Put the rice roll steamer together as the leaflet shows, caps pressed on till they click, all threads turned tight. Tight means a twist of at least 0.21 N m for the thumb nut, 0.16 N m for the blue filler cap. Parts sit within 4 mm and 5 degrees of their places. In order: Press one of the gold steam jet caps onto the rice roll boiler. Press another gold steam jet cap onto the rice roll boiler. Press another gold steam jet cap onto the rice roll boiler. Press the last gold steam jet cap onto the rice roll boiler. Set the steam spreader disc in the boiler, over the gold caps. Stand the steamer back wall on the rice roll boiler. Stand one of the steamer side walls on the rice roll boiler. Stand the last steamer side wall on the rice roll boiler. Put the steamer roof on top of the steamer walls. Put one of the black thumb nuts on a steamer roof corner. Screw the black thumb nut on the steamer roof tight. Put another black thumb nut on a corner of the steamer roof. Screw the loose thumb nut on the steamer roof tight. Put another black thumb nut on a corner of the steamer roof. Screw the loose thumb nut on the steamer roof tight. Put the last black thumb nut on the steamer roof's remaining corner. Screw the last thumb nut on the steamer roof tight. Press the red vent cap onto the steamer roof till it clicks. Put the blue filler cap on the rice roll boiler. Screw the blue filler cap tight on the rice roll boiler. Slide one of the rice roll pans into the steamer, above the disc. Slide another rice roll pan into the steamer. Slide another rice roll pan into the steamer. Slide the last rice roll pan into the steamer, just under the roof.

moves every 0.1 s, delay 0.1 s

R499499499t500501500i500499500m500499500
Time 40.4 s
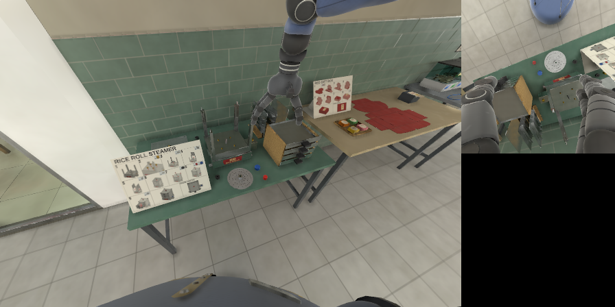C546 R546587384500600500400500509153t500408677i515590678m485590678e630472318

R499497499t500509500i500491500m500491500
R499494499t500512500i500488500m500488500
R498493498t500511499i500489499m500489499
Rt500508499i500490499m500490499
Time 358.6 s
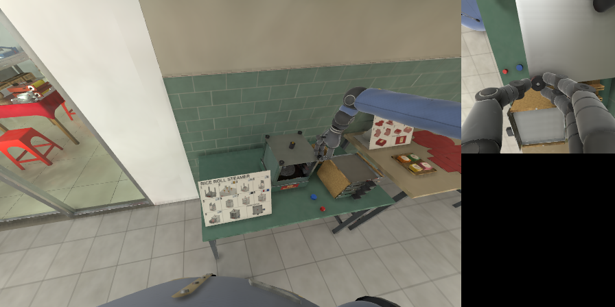C546 R633666408500600500511500599018t500477676i515518678m485516678e672554309

R498496499500527500500e495483506
hold
R498496499500502500500t500519493
Rt500518493i500485494m500486494
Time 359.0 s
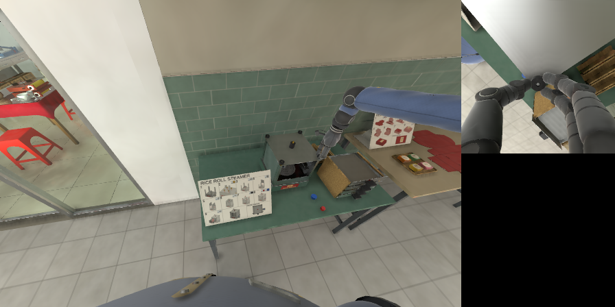C546 R634665408500600501549499587018t500476676i515518678m485516678e671547310

Rt500514495i500487495m500488495
R498496499500499500500t500507498i500494498m500495498
R498496499500498500500t500500499i500501500m500501500e496495505
R498497499500497500500t500499500i500502500m500502500e495492506
R498497499500496500500t500498500i500503500m500503500e495492506
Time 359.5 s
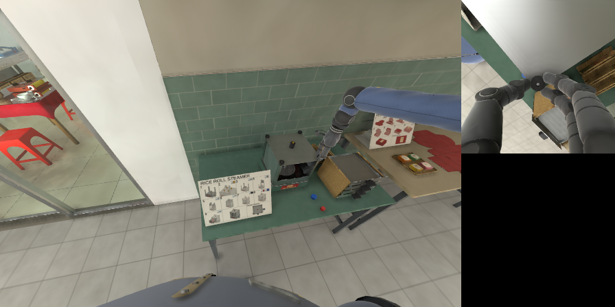C546 R633665408500600500548500588020t500475676i515519678m485517678e671547311

R499498499500485500500t500497500i500503500m500503500e497493503
R499498499500469500500t500495500i500506500m500509500
R500499498500456500500t500497500
R499498499500451500500t500501500m500506500e497492503
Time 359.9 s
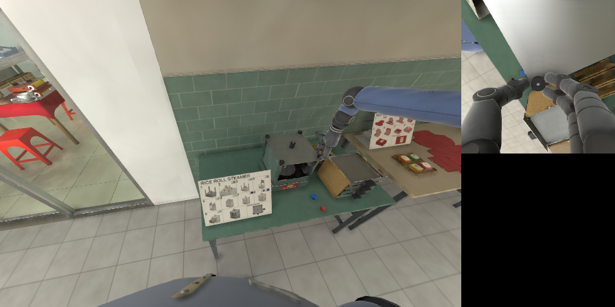C546 R633665408500600500526500597028t500472676i515523678m485521678e670542312

R499499498500451500500t500502500m500502500
R499497499500453500500
R499498499500454500500
R499498499501453500500
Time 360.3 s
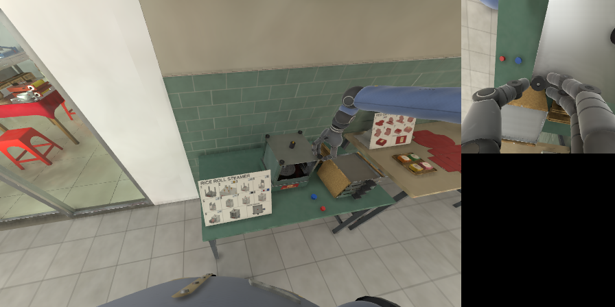C546 R634665408500600500457500590032t500472676i515526678m485527678e669538312

R498498499501451500500
R498498498500449500500e495491505
R498498499500448500500
R499498499501449500500e494488505
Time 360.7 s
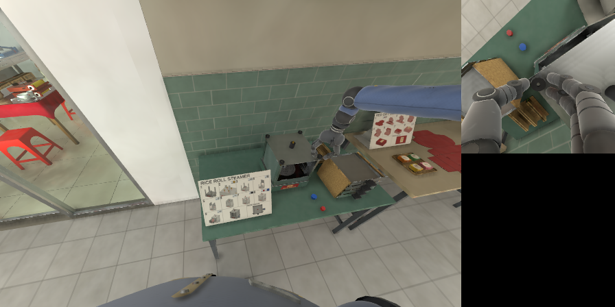C546 R633665408499600500408499540032t500472676i515526678m485527678e668535313

R499499499501449500500
R499498499501449499500
R499498499500450499500e493490506
R499498499500450500500
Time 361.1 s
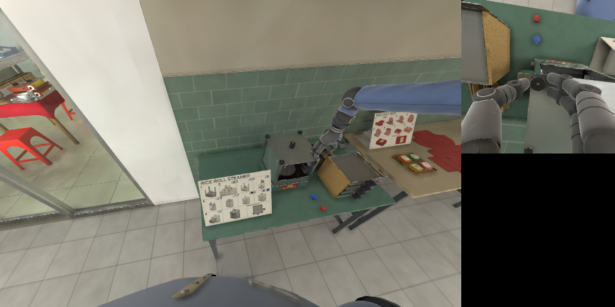C546 R634665408500600500406500466032t500472676i515526678m485527678e666530314

R499497499500449500500e492487506
R499498498501448500500
R498497499501449500500e491486506
R499499498500449500500
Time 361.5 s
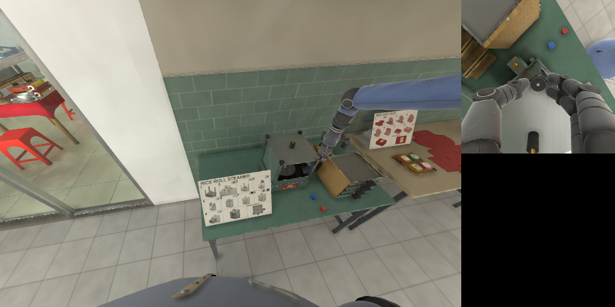C546 R634665408500600500454500411032t500472676i515526678m485527678e663524316

R499498499500449500500
R499499498501449500500e489488508
R499498499501451500500
R499497499501451500500
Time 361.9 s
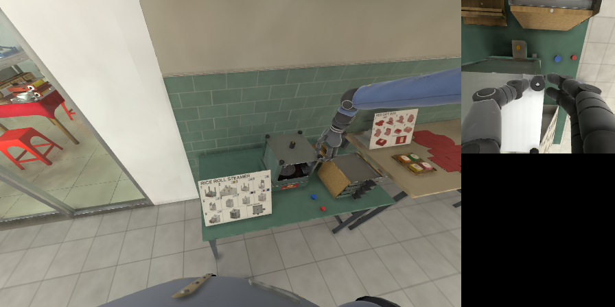C546 R634665408500600500526500404032t500472676i515526678m485527678e659517318

R498497499500451500500e495499505
R499498498500451500500e499504503
R499499499501452500500e500505502
R500499499501453500500e500505502
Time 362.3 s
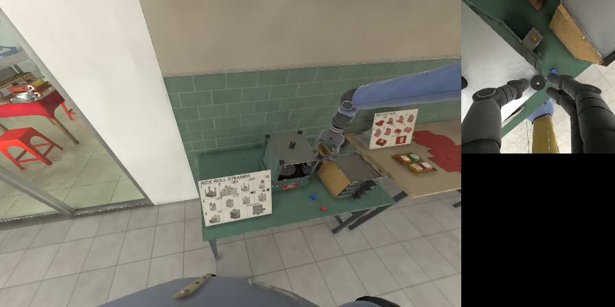C546 R634665408500600500583500445032t500472676i515526678m485527678e657514320

R499499499500456500500e505513500
R498498499500461500500e510519497
R499498498500476500500
R499498499e503509500
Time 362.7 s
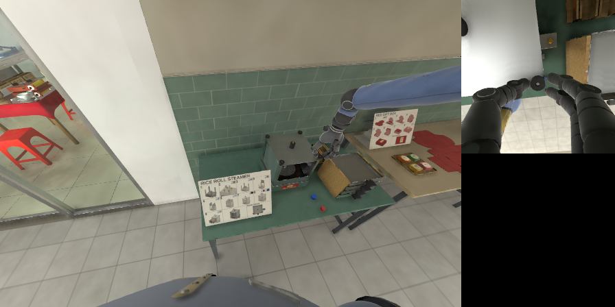C546 R634665408500600500600500505032t500472676i515526678m485527678e659517318

hold
R498499499500500500500
hold
Rt500503500i500496500m500496500
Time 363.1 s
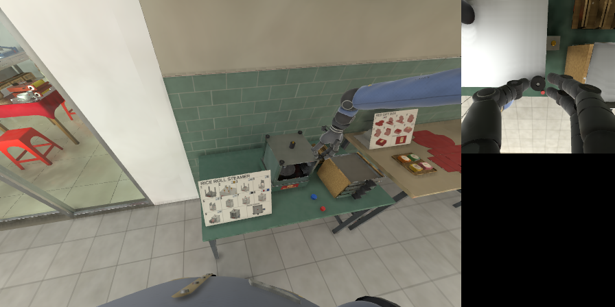C546 R633665408500600500599500514032t500472676i515526678m485527678e660519318

R499498498t500504500i500495500m500495500
Rt500504500i500495500m500495500
Rt500499500i500495500m500495500
Rt500499500i500495500m500495500
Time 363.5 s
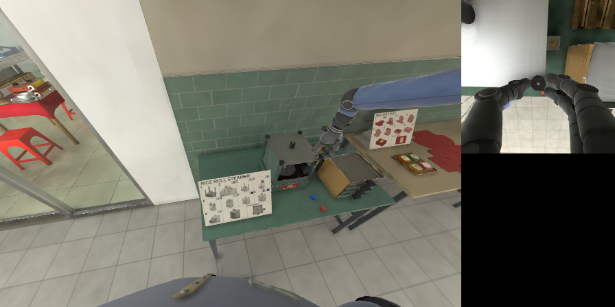C546 R633665408500600500599500513025t500475677i515521678m485522678e660519318

Ri500495500m500495500
Ri500499500m500495500
Rm500494500
Rt500510497i500492497m500493497
Rt500520493i500484494m500487494
R498498499500502500500t500522491i500482493m500485493
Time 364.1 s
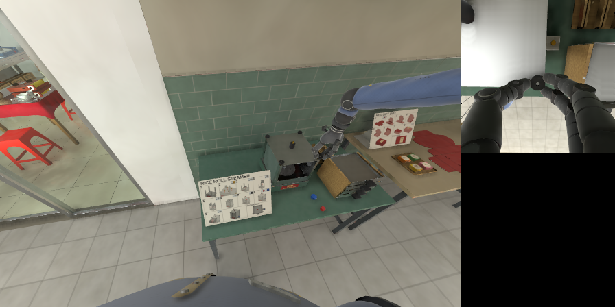C546 R634665408500600500599500513020t500475676i515518678m485516678e660519318

R498498500500517500500t500521491i500482493m500484493e510523496
R498498500500534500500t500521492e521547490
R499498500500544500500t500523491i500480492m500481492e520547489
R500498500500547500500t500525489i500477490m500479491
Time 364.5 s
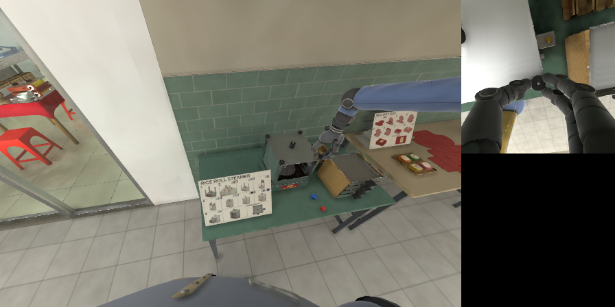C546 R634665408500600500598500481018t500476676i515517678m485516678e665527315

R499497500500549500500t500529487i500476489m500477490
R499497500500551500500m500478490
R499497500500550500500
R499497500499548500500e499508503
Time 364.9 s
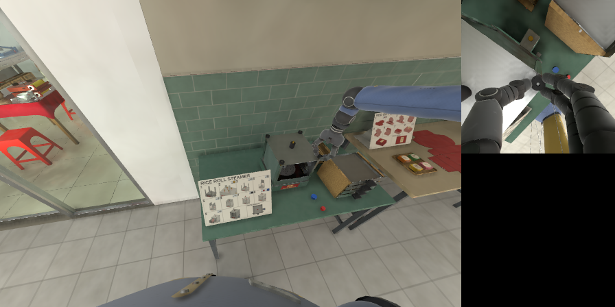C546 R633665408499600500562501421017t500476676i515517678m485515678e669536312

R500497500499547500500
R500497500500547499500e500506501
R500497499500548499500
R500497499500549500500
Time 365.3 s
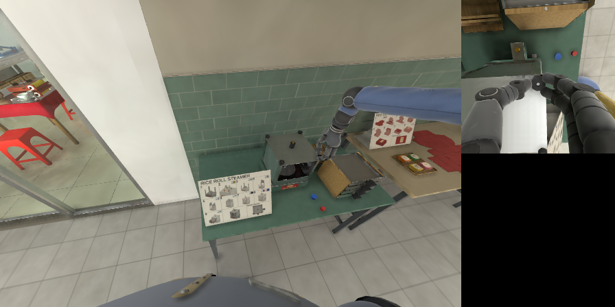C546 R633665408500600500498500400017t500477676i515517678m485515678e669539312

R500497499500550500500
R500497499499550500500e501510500
R500497499499550500500
R499497499500550500500
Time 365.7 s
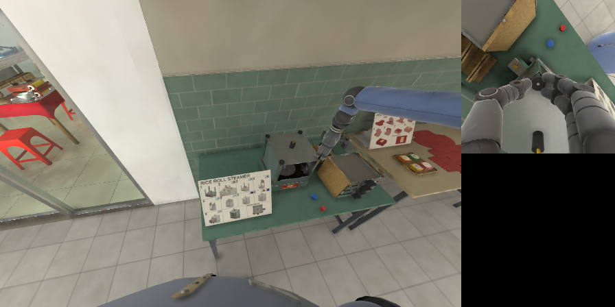C546 R633665408499600500432500426017t500477676i515517678m485515678e670543311

R499497498500549500500e502510499
R499497498499548500500e499501502
R499497498499546500500e496495505
R499497498500542500500e496490504
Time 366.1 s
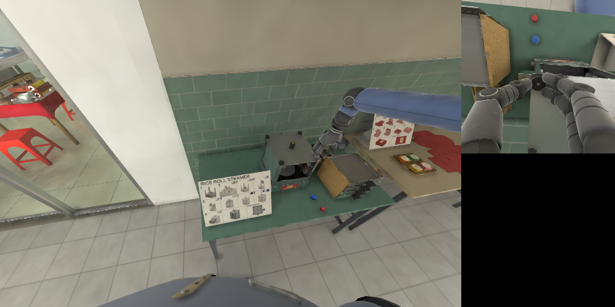C546 R633665408500600500401500489017t500477676i515517678m485515678e671546311

R499497498500533500500
R499496498500527500500e496499505
R499497498499524500500
R499497498500523500500
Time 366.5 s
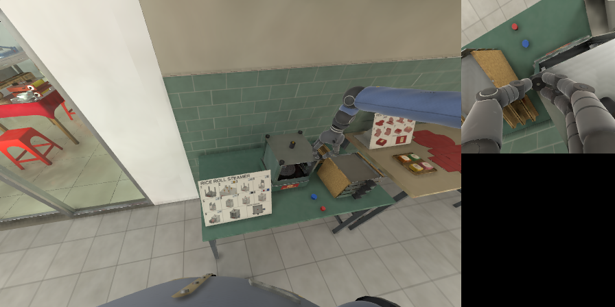C546 R633665408500600500406500535017t500477676i515516678m485515678e670543311

R498497498500522500500
R498497498500523500500
R498497499500523500500e497500504
R499497499500523500500
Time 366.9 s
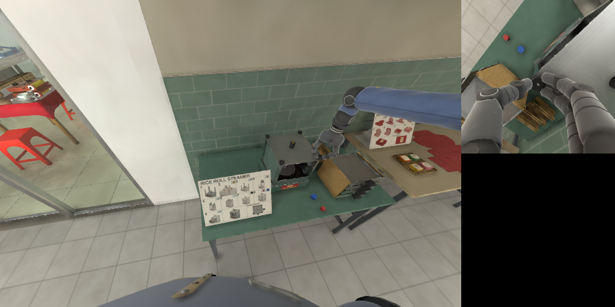C546 R633665408500600500423500564016t500478676i515515678m485516678e671545311

R499497499500523500500t500527487i500478490m500477489
R499497499500521500500
R499497500500515500500e497502504
R499497500500510500500
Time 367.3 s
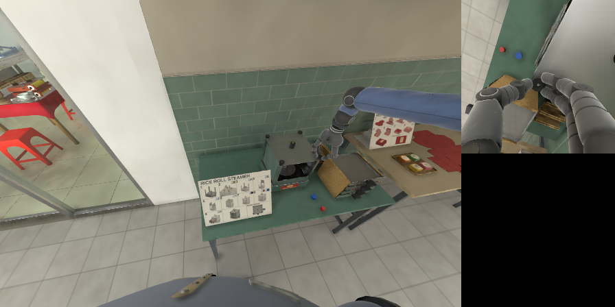C546 R633665407500600500446500584015t500478675i515514677m485516678e671546311

R499498499500500500500
hold
hold
hold
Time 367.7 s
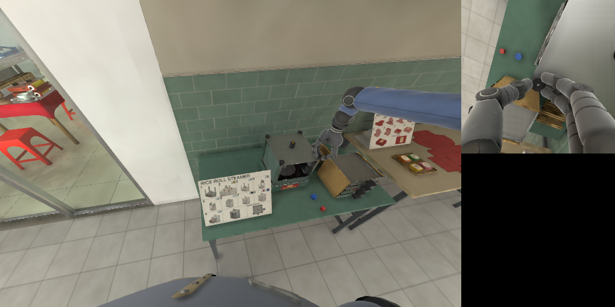C546 R633665408500600500447500585015t500478675i515514677m485516678e671545311

hold
Rt500525489i500480491
Rt500512495i500490496m500488495
R499498499500500500500t500499500i500500501m500500501e497497504
Rt500498500i500502500m500501500
Rt500498500i500503500m500503500
Rt500497500i500504499m500504499
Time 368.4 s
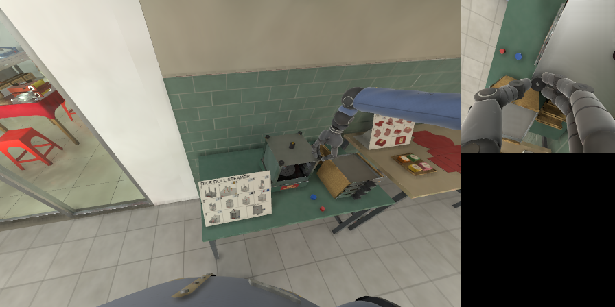C546 R633666408500600500447500585020t500475676i515516678m485518678e670545312

Rt500495500i500509499m500508499
Ri500510500m500508500
R498497499i500509500
R498490498t500499501m500504501
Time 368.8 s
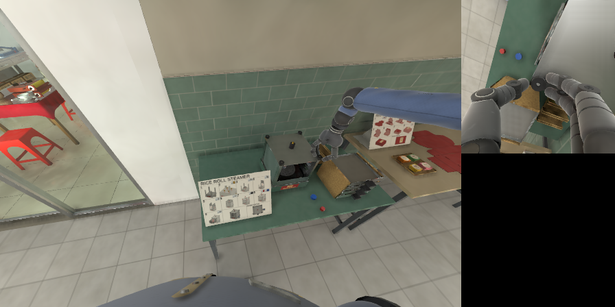C546 R633666408500600500447500585032t500471676i515525678m485526678e670545312

R499481496
R503479485e506484489
R507484472e512481479
R512492459e519492469
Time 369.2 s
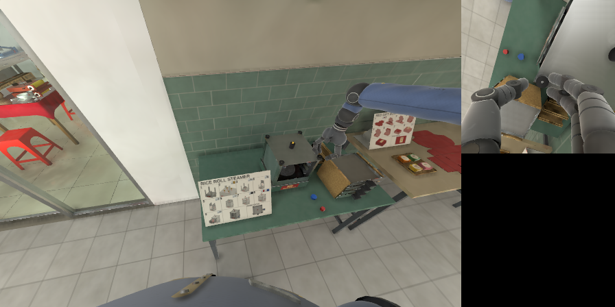C546 R634660404500600500447500585036t500470677i515529678m485528678e672540308

R515500452e524501461
R515514454
R512527461
R508540470e512526481
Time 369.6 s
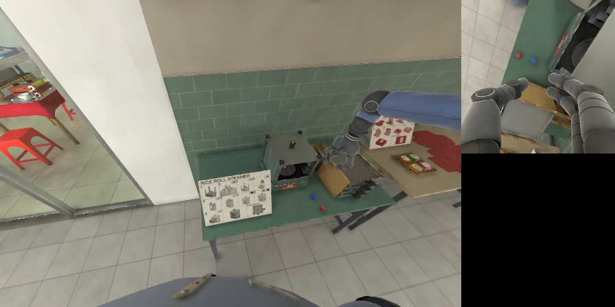C545 R641662386500600501447500585036t500470677i515529678m485528678e681539294

R505546478e508527488
R505550481e505525493
R505550482e503522496
R504550481e502522497
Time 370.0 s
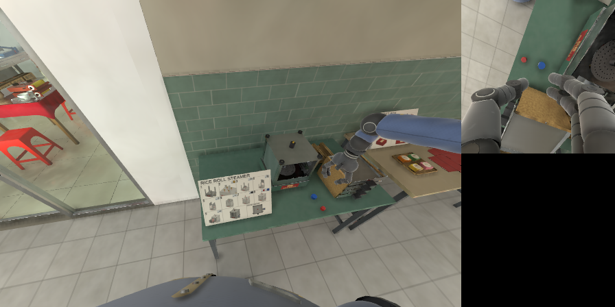C546 R644682377500600499447500585036t500470677i515529678m485528678e684548288

R504550482
R504550482
R505549482e500521498
R504549482e499521499
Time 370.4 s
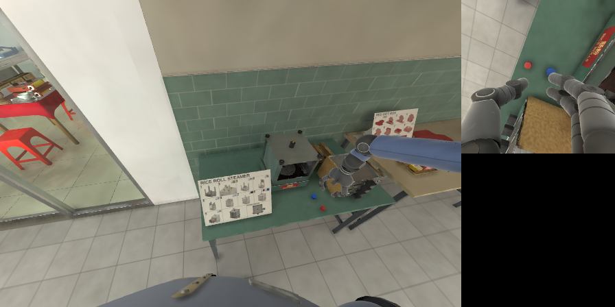C545 R646704369500600499447501585036t500470677i515529678m485528678e685557288

R504545484e498520501
R503540486e497519503
R503532489e497517503
R501524492e497514503
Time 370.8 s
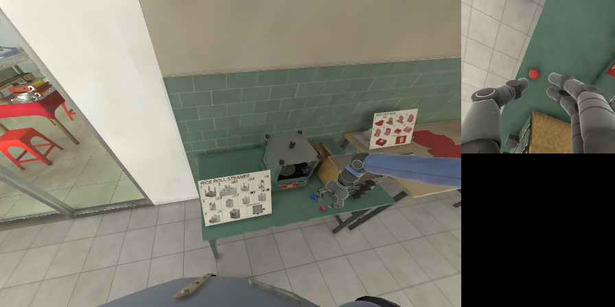C545 R648724363500600499447501585036t500470677i515529678m485528678e684566289

R500517496e497509504
R499508499e498507502
Re499503501
hold
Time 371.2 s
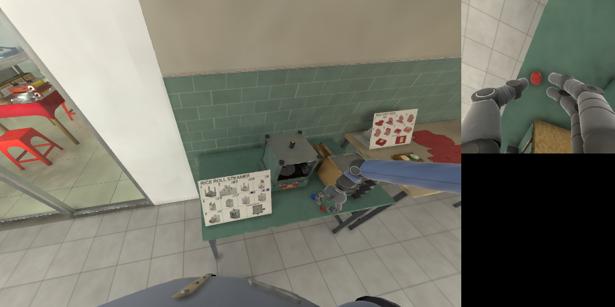C545 R649730362500600500447500585036t500470677i515529678m485528678e683570290

hold
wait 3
R499498500
hold
hold
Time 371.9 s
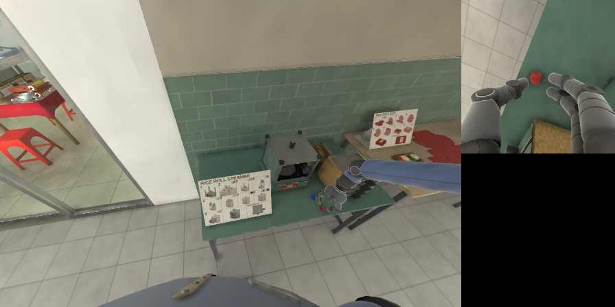C545 R649730362500600500447500585036t500470677i515529678m485528678e683569290

hold
R500506498
R500514496
R501516495
R501512497
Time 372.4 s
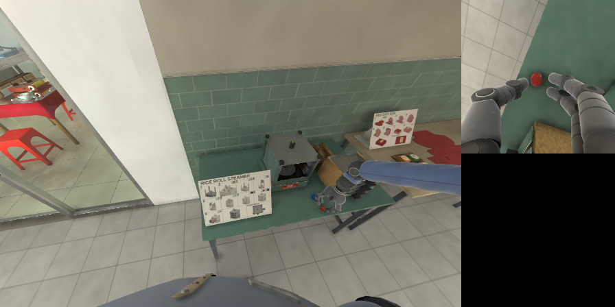C545 R649733362500600500447500585036t500470677i515529678m485528678e682571291

R500506497
hold
R499498499
hold
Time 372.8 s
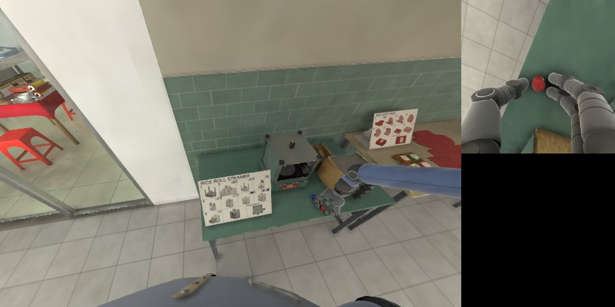C545 R649737361500600500447500585036t500470677i515529678m485528678e682573291

hold
Rt500505500i500496501m500494500
hold
Rt500505500i500496501m500494500
Rt500505500i500494500m500494500
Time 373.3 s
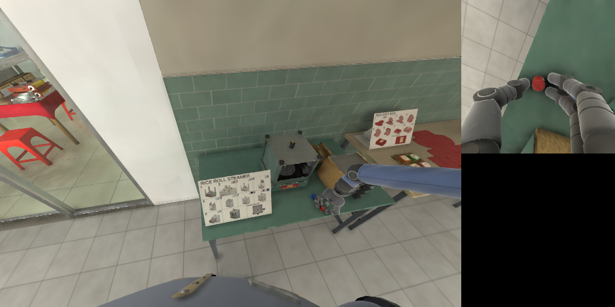C545 R649737361500600500447500585030t500474677i515527678m485525678e682573291

Rt500505500i500494500m500494500
Rt500505500i500494500m500494500
Rt500501500i500494500m500499500
Ri500494499m500499499
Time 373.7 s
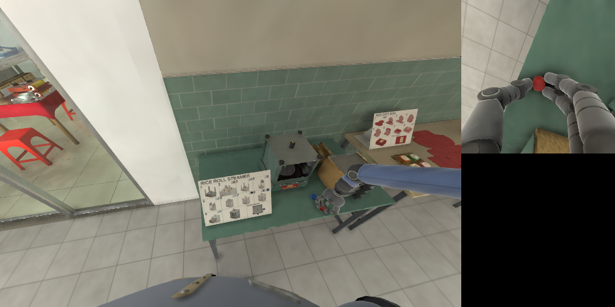C545 R649737361500600500447500585019t500478677i515520679m485519679e682573291

Ri500494500
Rt500508497i500496498m500492497
Rt500514495i500493497m500488497
Rt500515494i500492496m500488496
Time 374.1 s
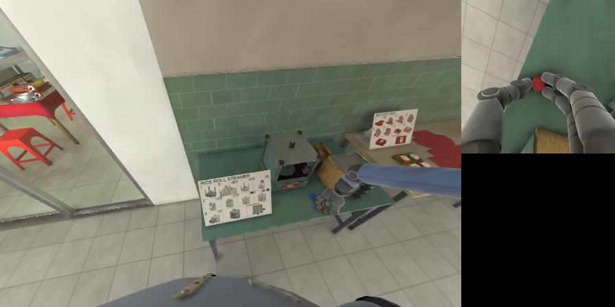C545 R649737361500600500447500585017t500478677i515516679m485519678e682573291

Rt500514495
hold
hold
R499489499
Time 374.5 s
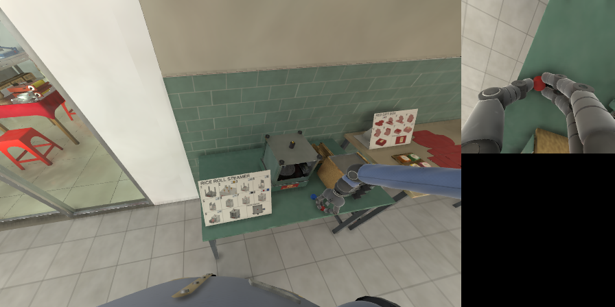C545 R649737361500600500447500585014t500480676i515516678m485518678e682573291

R499479499
R499468499e506485492
R499461499500500500500e507481490
R498452501i500491497m500488496e508479487
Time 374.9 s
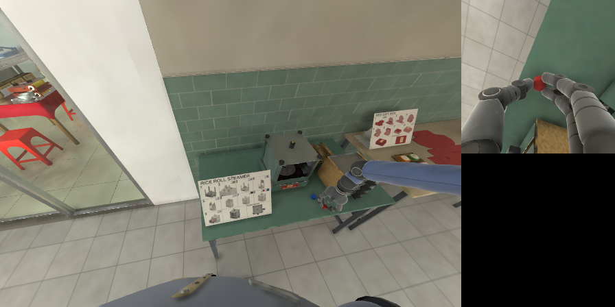C545 R649728361500600500447500585014t500480676i515516678m485518678e683569288

R496448504t500515494i500490496m500486495e507480488
R493446508t500517493i500488495m500485494e504479494
R490446513t500518493m500484494
R488447517
